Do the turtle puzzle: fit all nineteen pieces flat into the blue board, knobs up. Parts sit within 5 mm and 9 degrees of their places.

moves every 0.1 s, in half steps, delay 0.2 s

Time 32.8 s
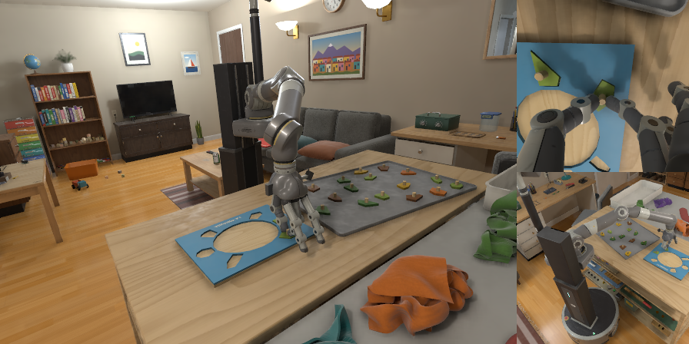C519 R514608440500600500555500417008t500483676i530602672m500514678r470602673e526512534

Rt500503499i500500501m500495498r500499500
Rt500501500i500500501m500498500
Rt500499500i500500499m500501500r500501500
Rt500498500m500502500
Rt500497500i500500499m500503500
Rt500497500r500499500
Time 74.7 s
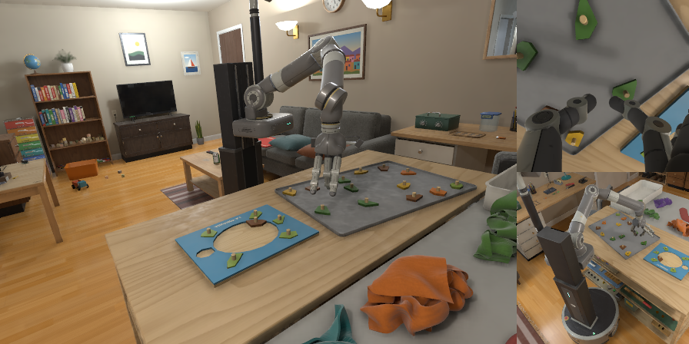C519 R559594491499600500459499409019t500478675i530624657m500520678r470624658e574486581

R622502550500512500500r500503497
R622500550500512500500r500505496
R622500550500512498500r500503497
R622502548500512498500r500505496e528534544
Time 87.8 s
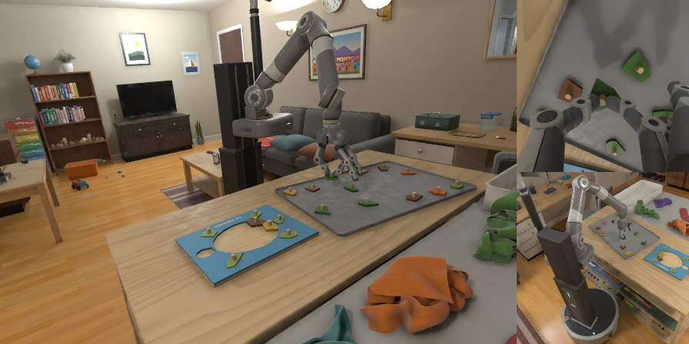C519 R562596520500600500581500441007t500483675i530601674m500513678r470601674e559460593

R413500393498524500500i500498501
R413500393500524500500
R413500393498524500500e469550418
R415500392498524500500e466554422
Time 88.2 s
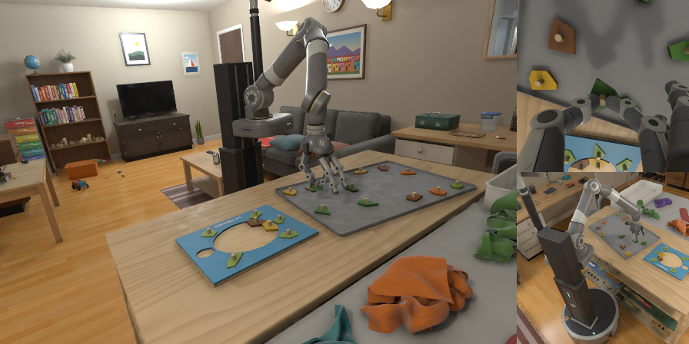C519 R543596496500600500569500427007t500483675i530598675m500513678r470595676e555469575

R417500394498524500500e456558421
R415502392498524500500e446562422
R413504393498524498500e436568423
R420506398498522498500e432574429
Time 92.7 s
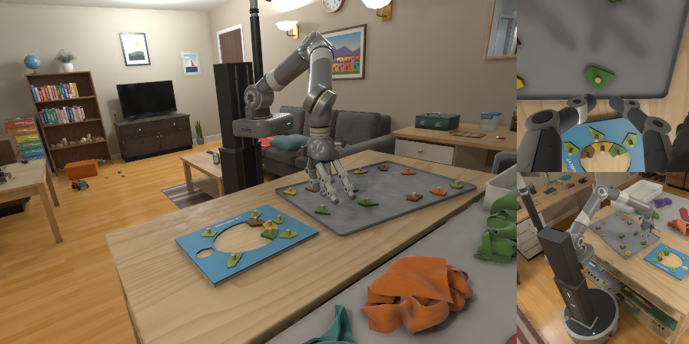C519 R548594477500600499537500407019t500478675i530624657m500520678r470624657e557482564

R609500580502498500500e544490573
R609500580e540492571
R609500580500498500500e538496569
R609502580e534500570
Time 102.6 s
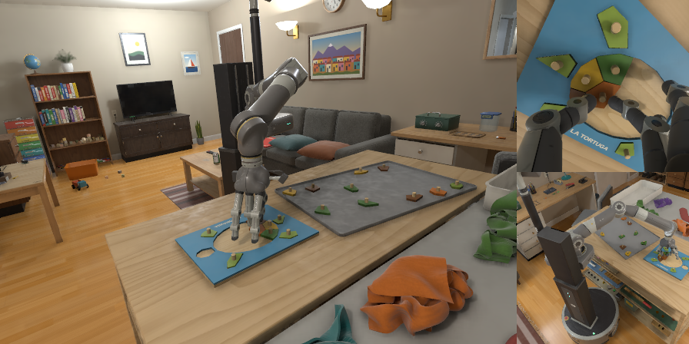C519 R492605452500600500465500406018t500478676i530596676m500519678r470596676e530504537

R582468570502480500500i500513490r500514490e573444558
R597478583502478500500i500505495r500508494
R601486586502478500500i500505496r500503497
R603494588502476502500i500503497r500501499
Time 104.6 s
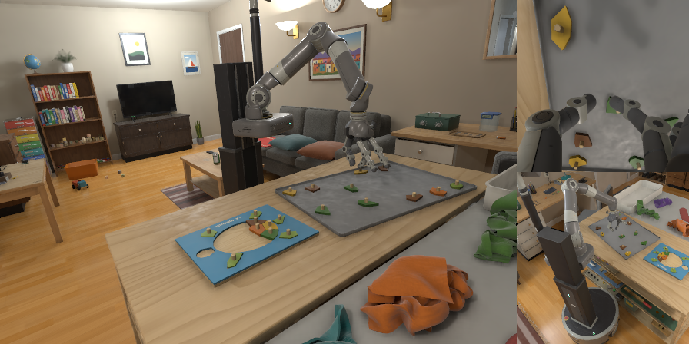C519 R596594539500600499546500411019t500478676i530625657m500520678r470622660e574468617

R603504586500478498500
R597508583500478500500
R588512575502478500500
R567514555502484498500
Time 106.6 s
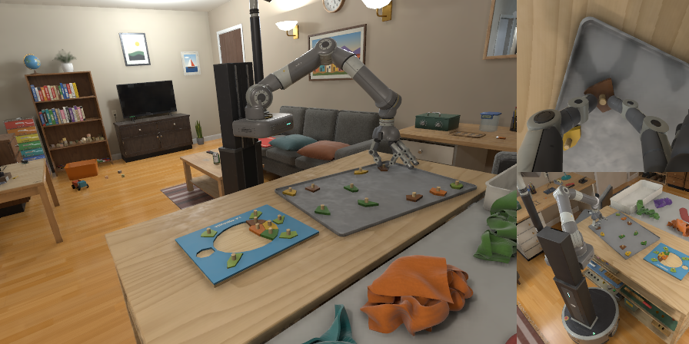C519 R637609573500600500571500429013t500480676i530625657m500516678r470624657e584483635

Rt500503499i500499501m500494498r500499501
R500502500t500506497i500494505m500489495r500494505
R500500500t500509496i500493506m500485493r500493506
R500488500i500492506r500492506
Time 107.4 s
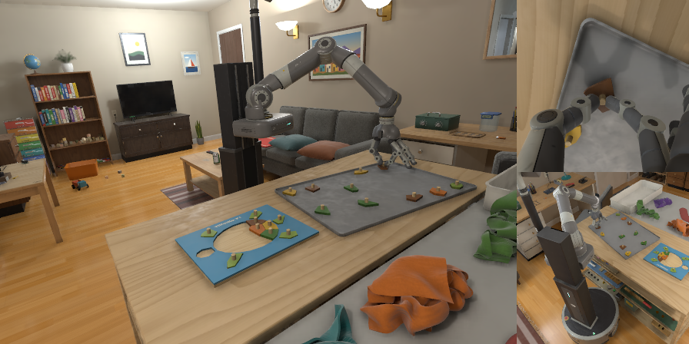C519 R636606573500600500571500429007t500483675i530615664m500513678r470615664e583481635

R424468426500532502500i500492505r500492505e488478475
R413480415502538500500i500492505r500492505e491482463
R408488409502542500500i500492504r500492504
R406494407500542502500
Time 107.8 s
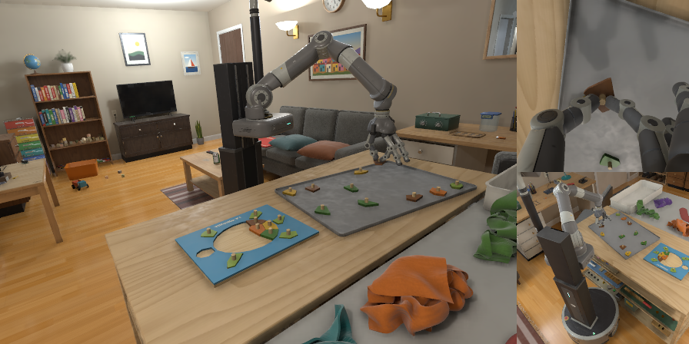C519 R625598562500600500557500418007t500483676i530606671m500513678r470606671e579475632

R406500407500540502500i500496502r500495502
R404500407500540500500i500496502r500496502e502508444
R404500407498542500500
R406500409498542502500
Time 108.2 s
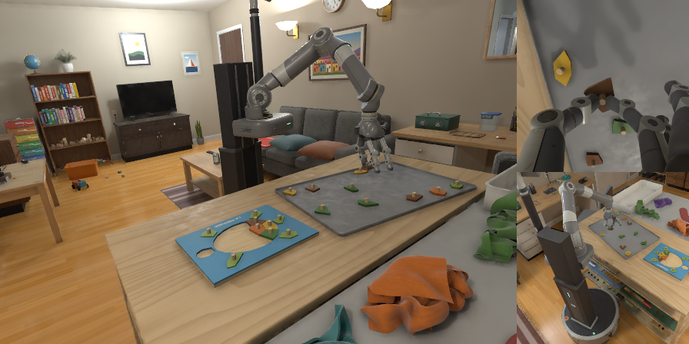C519 R604596542500600501529501404007t500483676i530598675m500513678r470597675e578473620

R406500409498540502500
R406500407500540500500e494520426
R406498407500542500500e492526422
R406500409498542500500e488526421
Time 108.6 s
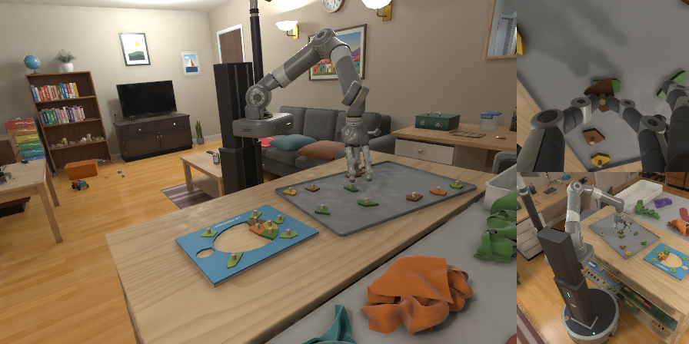C519 R583596522499600500497500400007t500483676i530595676m500513678r470594676e578476606

R406500409498540500500e483530419
R406498407498540500500e477534416
R406500407498542500500e471536416
R406500409498542500500e465536415
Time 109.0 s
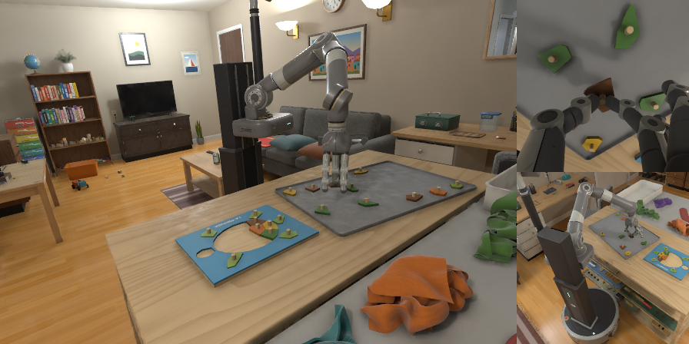C519 R562596501500600500465500406007t500483676i530595677m500513678r470594677e575482588

R404500409498540500500e459540415
R404500409498540500500e451542414
R406500409498542498500e445546416
R406498407498542498500e435548417
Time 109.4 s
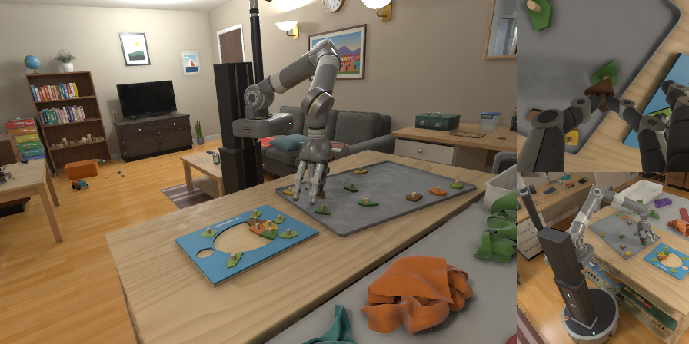C519 R541596480499600501437500422007t500483676i530595677m500513678r470594677e567491568

R406500407498540500500e425552420
R406502407498540500500e416556422
R408504409496540500500
R415506417496538500500
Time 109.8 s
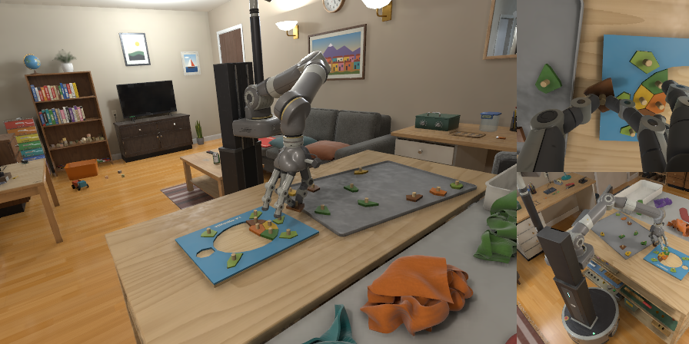C519 R520596460500600501416500446007t500483676i530595677m500513678r470594677e552502549

R426508426496534498500
R441512441496526498500
R458516457498518498500
R480514476498510498500
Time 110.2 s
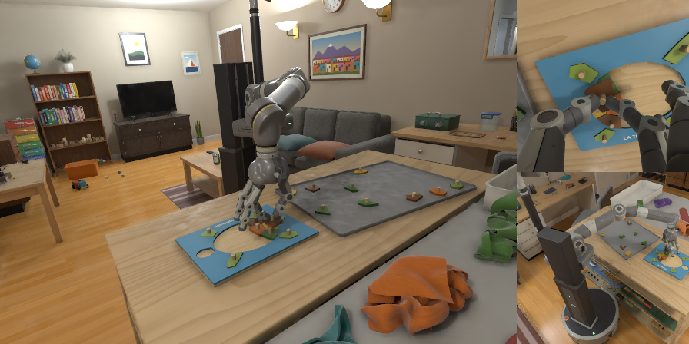C519 R501598442499600501404500473007t500483676i530595677m500513678r470594677e529515535

hold
R504498498
hold
R500500498498500500500
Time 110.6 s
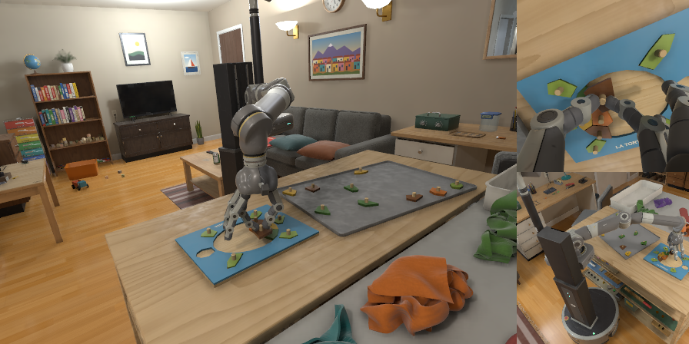C519 R495601436500600501402500482007t500483676i530595677m500513678r470594677e517521531

R498508500
R498518502
R498522502
R498520500
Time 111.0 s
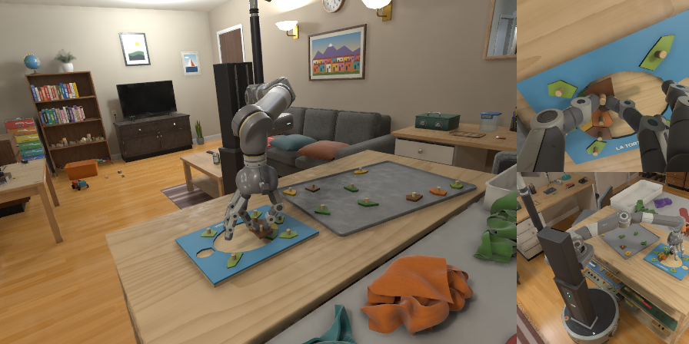C519 R495601435500600500402500481007t500483676i530595677m500513678r470594677e518521531

R498516500
R500514500
R502512500
R502508500
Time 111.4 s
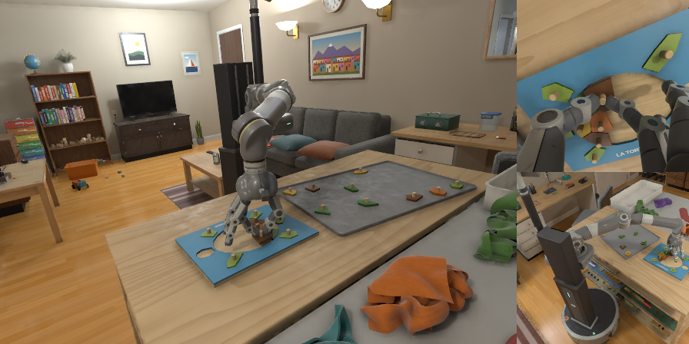C519 R494605436500600500402500481007t500483676i530595677m500513678r470594677e518523531

R502506500
R502506500
hold
hold
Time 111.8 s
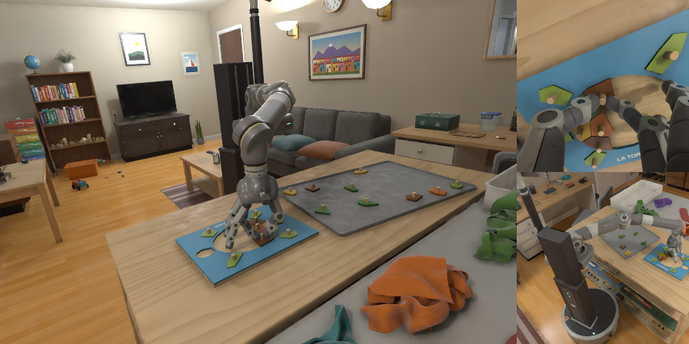C519 R495608436500600500402500481007t500483676i530595677m500513678r470594677e518524531

hold
Rt500506497m500490496
Rt500501499m500498499
Rt500499500m500501500
Rt500498500m500502500
Rt500497500m500502500
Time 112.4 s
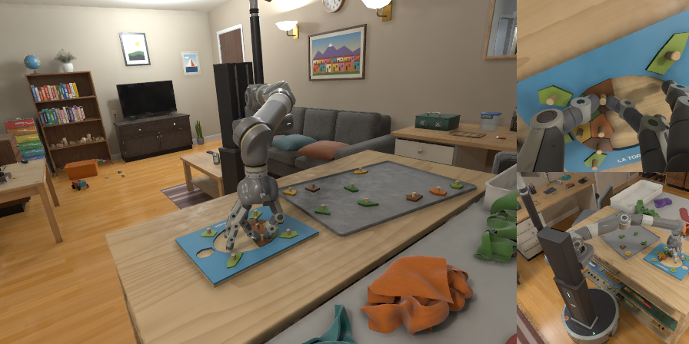C519 R495608436500600500402500481009t500482676i530595677m500514678r470594677e518524531

Rm500502500
Rt500499500
hold
R500496500t500498500i500507497m500504500r500507497
R500480500i500517491r500517491
R504462504i500518489r500523486
R521454512i500515490r500519487
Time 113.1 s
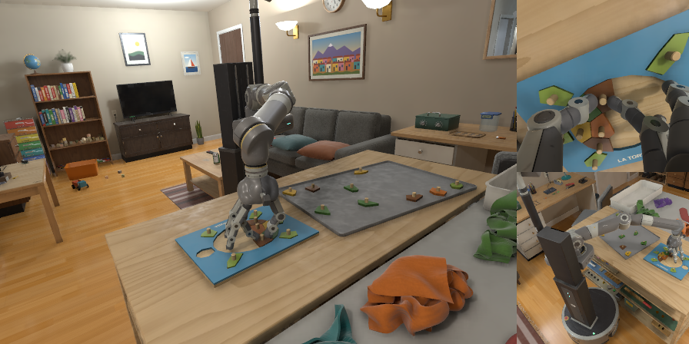C519 R495608435500600500402500481015t500480676i530596676m500517678r470596676e518524531

R542456525i500513490r500513490e557468515
R571462540i500511491r500508494e589462531
R593470553r500505496e604458544
R605480562502500502500e605464554
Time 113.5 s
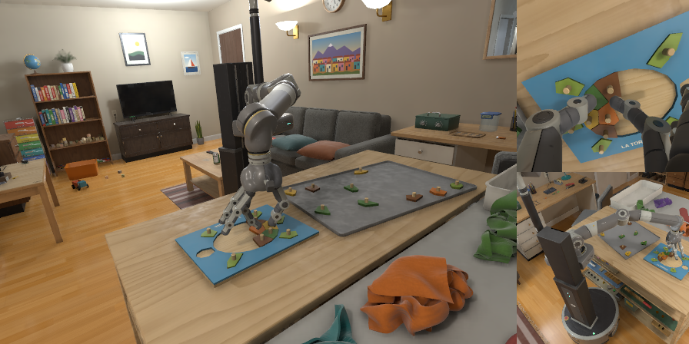C519 R500599438501600499402500481019t500478676i530617664m500520678r470619661e525517533

R609490563i500502498e597472558
R609496563e589478561
R612498565e585486565
R614500565
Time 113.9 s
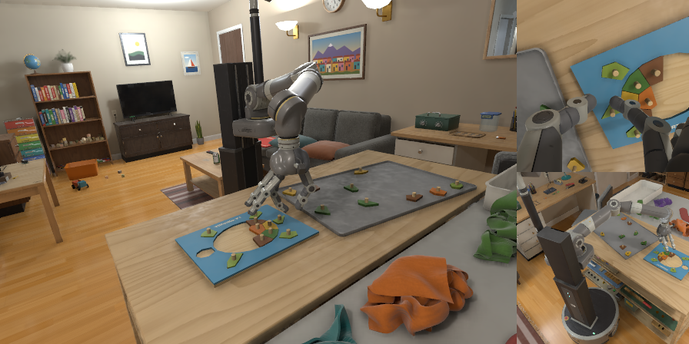C519 R522594451500600499402500482019t500478676i530624657m500520678r470624658e549509545

R614502565
R612500565
R611500563
R611502563502498500500e554504570
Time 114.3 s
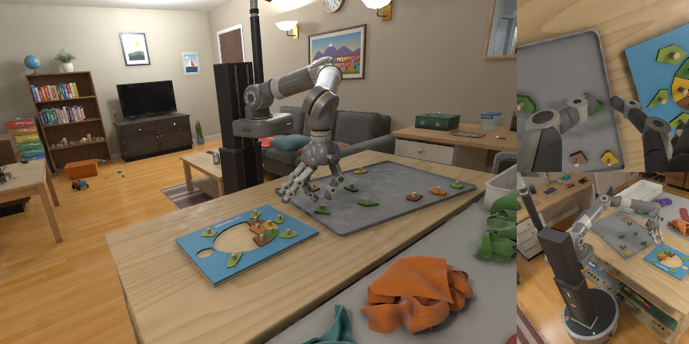C519 R546594465500600499402500482019t500478676i530624657m500520678r470624658e566505560

R609506563
R603510560
R591512553
R565516539
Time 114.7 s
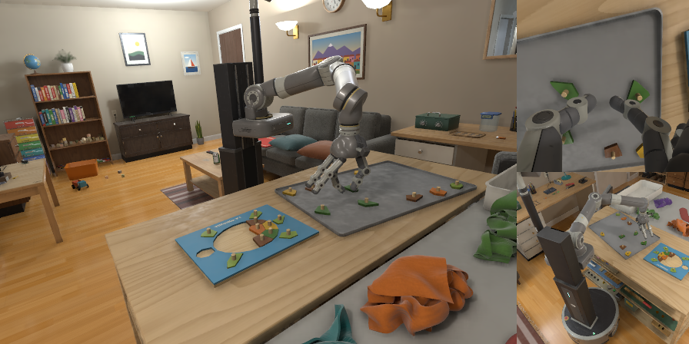C519 R571595479500600500402500481019t500478676i530624657m500520678r470624658e579505576

R540516523
R519510511
hold
hold
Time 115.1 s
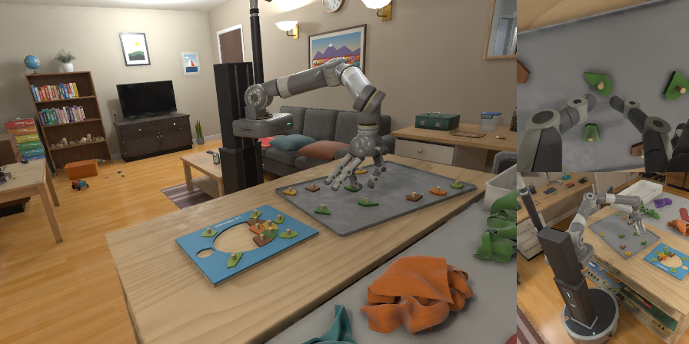C519 R586598488500600500402500481019t500478676i530624657m500520678r470624658e584507584

R499522492
R499542488e501534486
R499544490
R500532496m500498499
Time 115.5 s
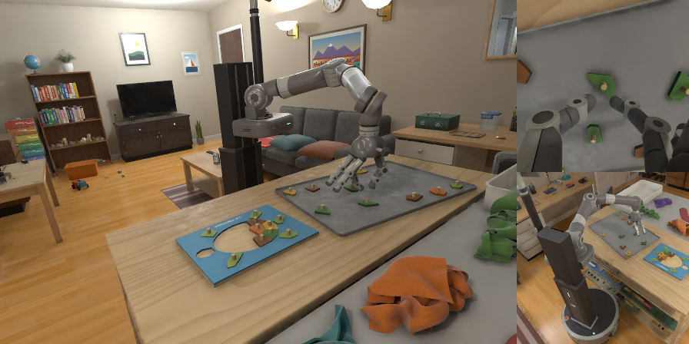C519 R587600488500600500402500481019t500478676i530624657m500520678r470624657e584508584

R500522498m500499500
R500516500t500504500m500496500
R500510500m500495500
R500504500t500504500m500495500
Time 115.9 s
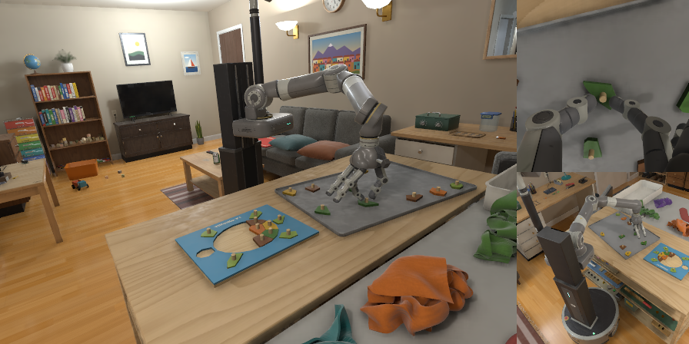C519 R587608487500600500402500481018t500478676i530624657m500519678r470624657e584514582

R500502500t500504500m500495500
Rt500504500m500495500
Rt500501499i500500501m500496498
Rt500505498i500497503m500491496r500498502
R500500500t500508496i500493506m500486493r500493506
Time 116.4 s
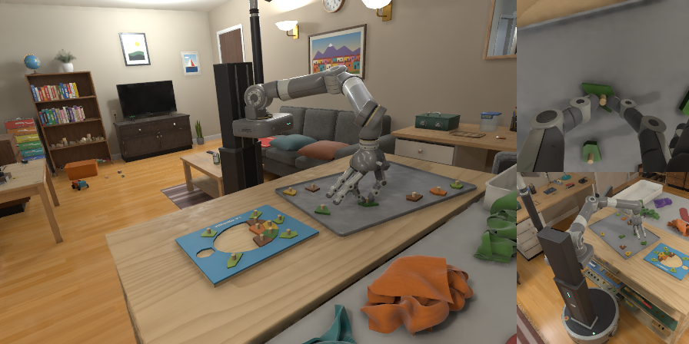C519 R587609487500600500402500481009t500482676i530624657m500515679r470624657e584514582

R500486500t500509497i500493506r500490508
R498472498i500492506r500491507
R481460493500492500500t500509497i500492506m500487495r500492506
R457458487500482500500i500492506r500492505
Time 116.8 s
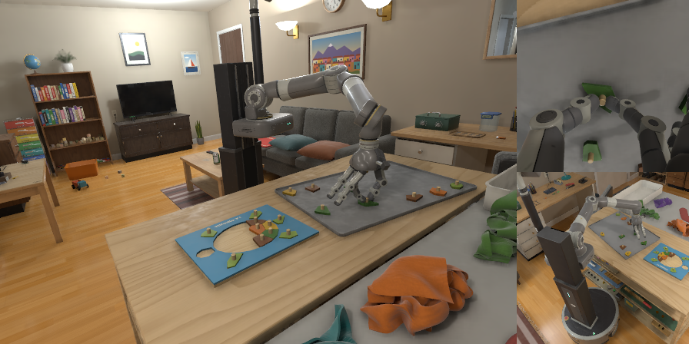C519 R587608487500600500402500481007t500483675i530619661m500513677r470618663e584513582

R424460474500470500500i500492505r500492505
R397470464500458500500i500492505r500493504e465460459
R380480459502452500500i500492505r500492504e454462448
R372488458502450502500i500492505m500486494r500493504e445464440
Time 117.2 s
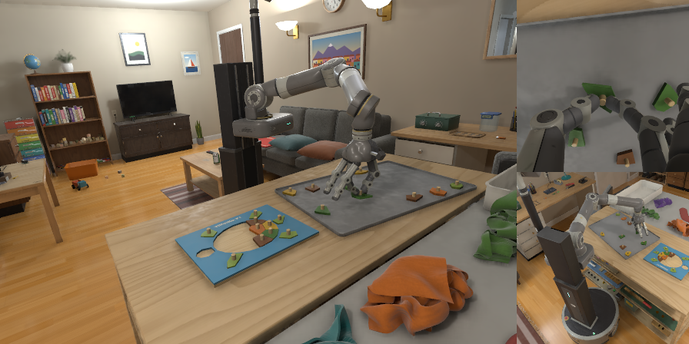C519 R578599483500600500405500468007t500483675i530610669m500513678r470608670e581505579

R370492456500448502500i500493504r500494503e439468439
R370498456500446500500i500496502r500495502e433474437
R370500456500446500500e429480437
R370498456500448500500i500498501r500497501e425486438
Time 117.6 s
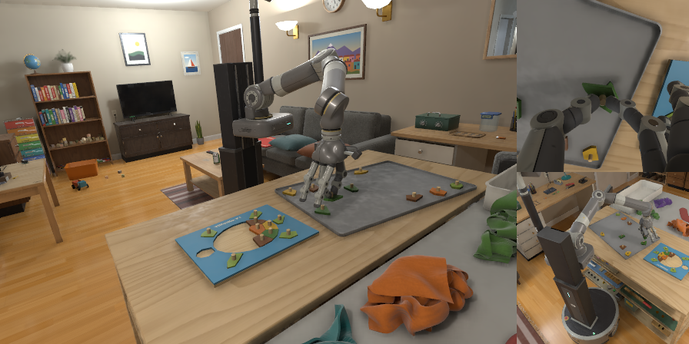C519 R550596474500600500425500434007t500483675i530600674m500513678r470599674e569497566

R372498458500448500500e419488440
R372500458498448500500e415494443
R370500456498448500500
R370500456500448500500
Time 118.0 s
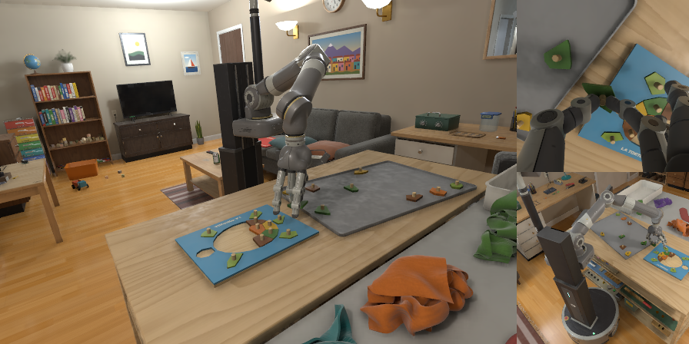C519 R521596464500600501458501409007t500483675i530598676m500513678r470595676e551494552

R370500456500448500500
R372504458498448500500
R378506460498450500500e403530464
R389510463498454500500
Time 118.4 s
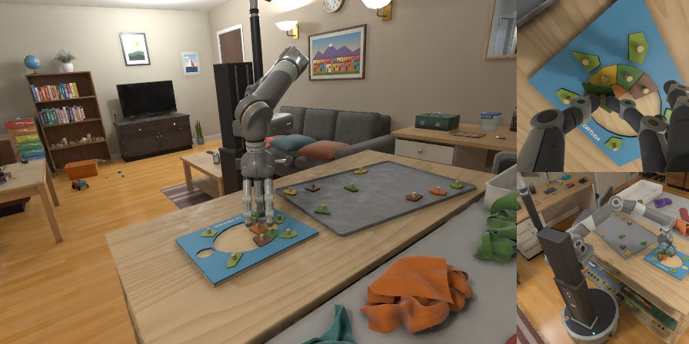C519 R492596455500600501498501400007t500483675i530597676m500513678r470595676e529495540

R416516473498466500500
R446516482498478500500
R477510492
R496504496498498502500
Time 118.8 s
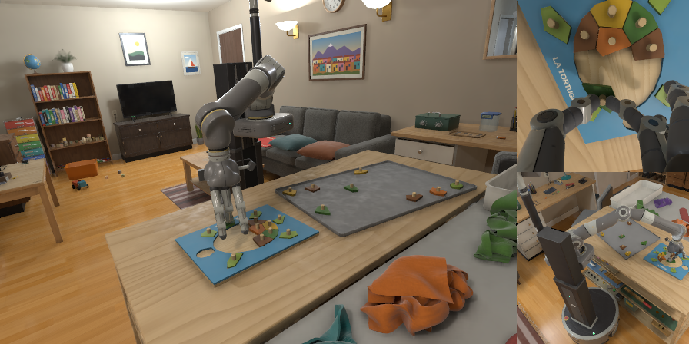C519 R468599447500600501531501405007t500483675i530597676m500513678r470595676e508503533

R500500500
hold
hold
hold
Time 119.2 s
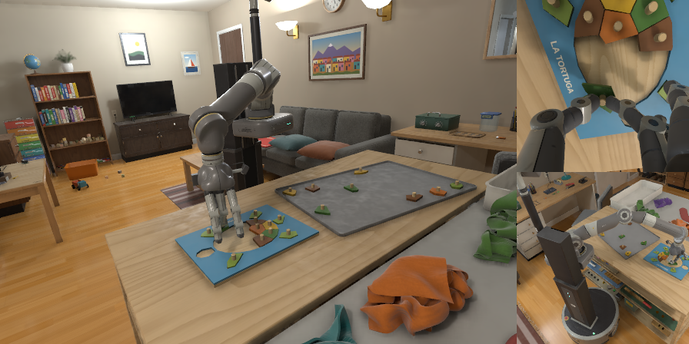C519 R465600446500600500536500407007t500483675i530597676m500513678r470595676e505505532

R502512500500498500500
R504522500500496500500
R502524500
R502518500
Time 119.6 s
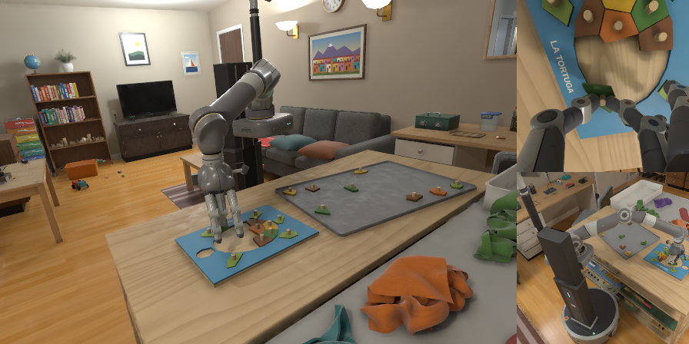C519 R465601446500600500536500407007t500483675i530597676m500513678r470595676e505505532

R500514500
R500512500
R500510502
R498510502
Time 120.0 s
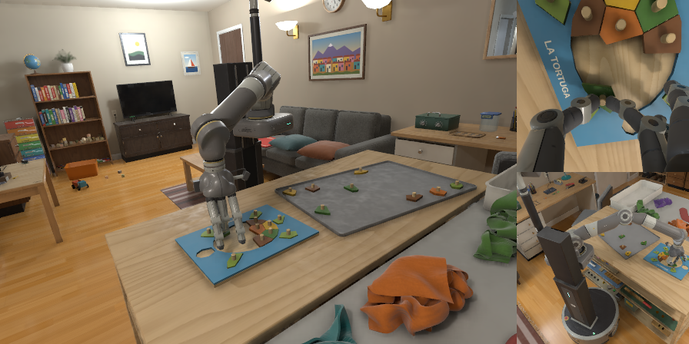C519 R465606446500600500537500407007t500483675i530597676m500513678r470595676e505507531

R498508502
R498506502
hold
hold
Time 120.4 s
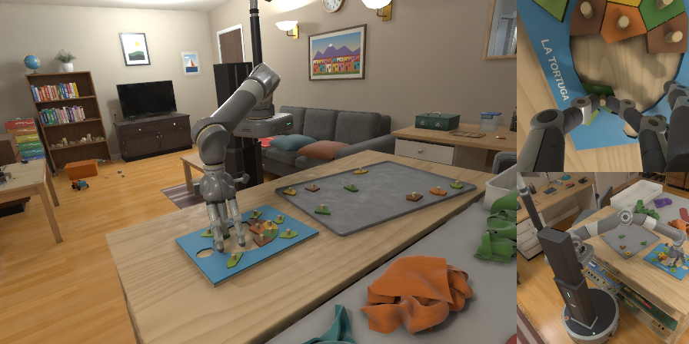C519 R465608446500600500537500407007t500483675i530597676m500513678r470595676e505508531

hold
hold
Rt500504498m500493497
Rt500499500m500499500
Rt500498500m500501500
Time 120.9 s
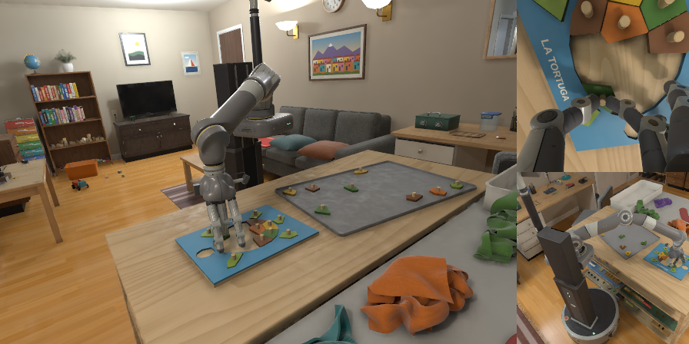C519 R465608446500600500537500407007t500483675i530597676m500513678r470595676e505508531

Rt500498500m500502500
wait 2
R500490500t500497500m500503500
R500474500
R510460505i500510494m500503500r500511494
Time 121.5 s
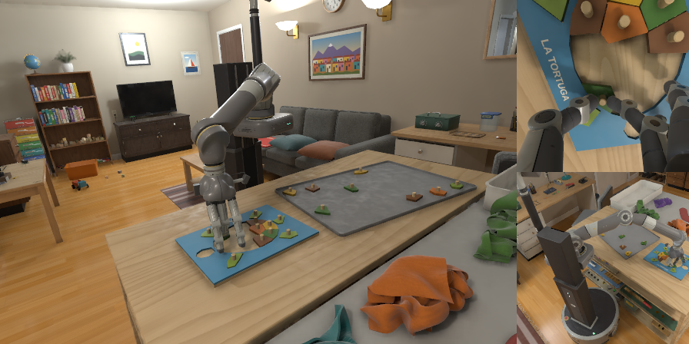C519 R465608446500600500537500407012t500481675i530597676m500516678r470595676e505508531

R525454512i500516490m500502500r500517491
R550456520i500520487r500517490e548456518
R579464530i500516489m500501500r500515490e570450526
R599474538i500512491r500513490e581448534
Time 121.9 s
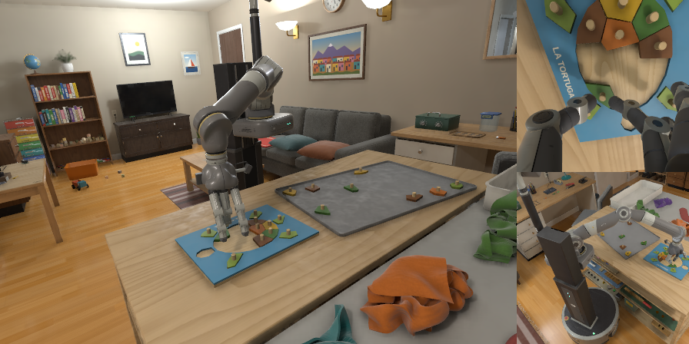C519 R469599448500600500537500407018t500478676i530608669m500519678r470608670e507502533

R608482544r500510492e581454538
R610490545i500504497r500506495e580462542
R610496545i500502498e574468544
R612500545r500502499e570474545
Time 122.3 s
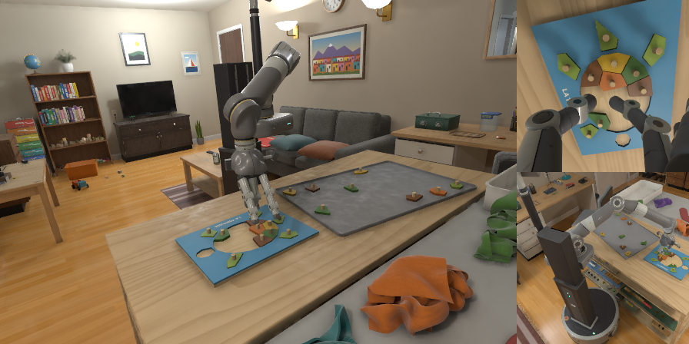C519 R491594456500600499537500407018t500478676i530623658m500520678r470622659e525491540

R612500543502502500500i500502498e568480545
R612500543e564482547
R612504545e560486547
R608506544e556492546
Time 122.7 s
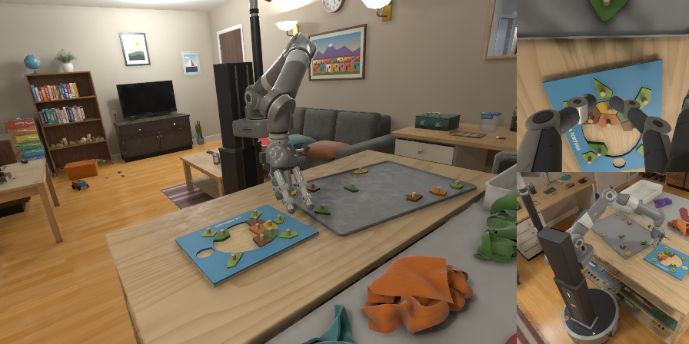C519 R516594466500600499536500407018t500478676i530622659m500520678r470625657e541484551

R602508540e552496542
R583514533e541502533
R558516523e528506522
R533514513
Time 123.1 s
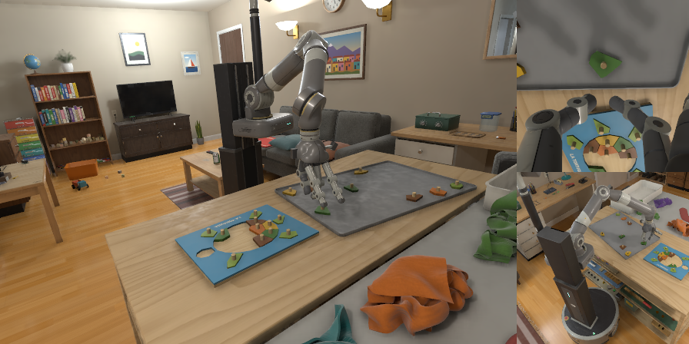C519 R539596475500600500536500407018t500478676i530623659m500520678r470625657e554482561

R512506505
hold
R500500500
hold
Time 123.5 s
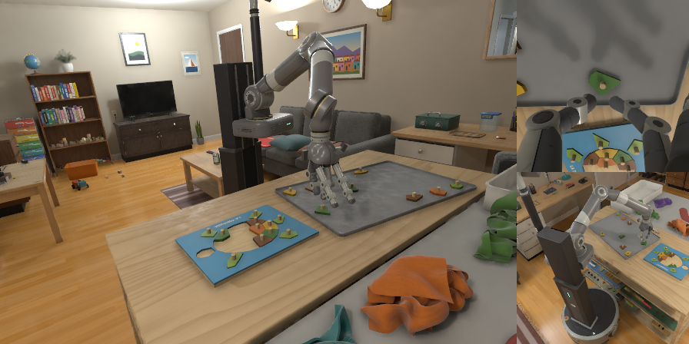C519 R545598478499600500536500407018t500478676i530623659m500520678r470625657e558483564

R504512502
R508534505
R508544505
R506538504
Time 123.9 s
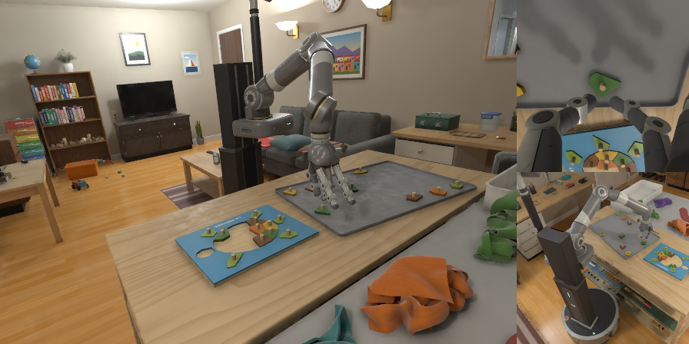C519 R546600478500600500536500407018t500478676i530623659m500520678r470625657e558483564

R502528500
R500520500
R500514500t500504500i500502498m500495500
hold
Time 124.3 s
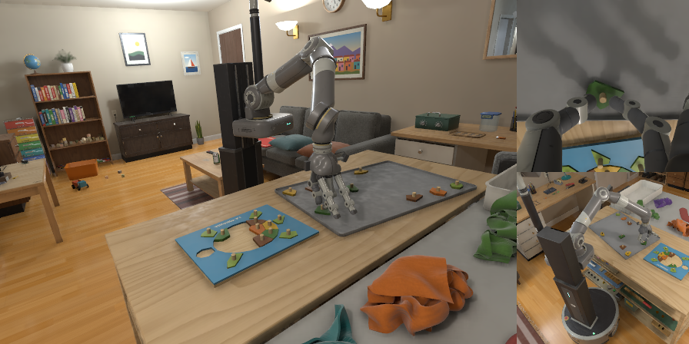C519 R547608479500600500536501407018t500478676i530623659m500520678r470625657e559487562

R500502500t500504500m500495500
Rt500504500m500495500
Rt500504500m500499500
Rt500501500i500502498m500497499
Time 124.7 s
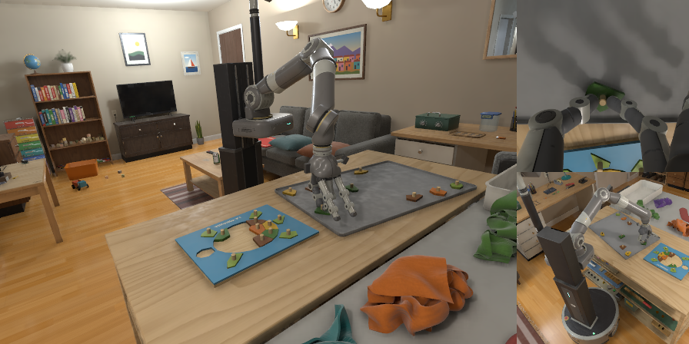C519 R547609479500600500536500407009t500482676i530622659m500515678r470625657e559488562

Rt500504498i500499500m500491496r500497502
R500494500t500507497i500495504m500486494r500493506
R500480500t500508497i500493506m500486494r500493506
R494466498500506500500t500509496i500494504m500486494r500492506
R484458497500516500500i500495503r500492506e499484508
